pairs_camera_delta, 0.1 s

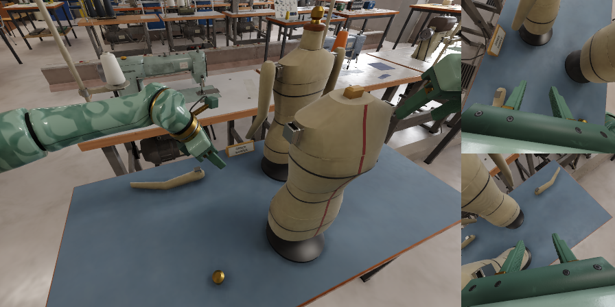R 363 -78 387, 4 33 94, 100 4 -5, 56. L -37 11 555, 47 51 72, 40 60 -69, 47. Base. Head -2 41. Camera 560, 0 -75 -66

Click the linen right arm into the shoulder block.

R: position x=+0 y=+0 z=+0 | L: position x=-10 y=+2 z=+17 rotation rx=+0.5 ry=-0.4 rz=-0.3 | base forward=+0 left=+0 turn_left=+0.0
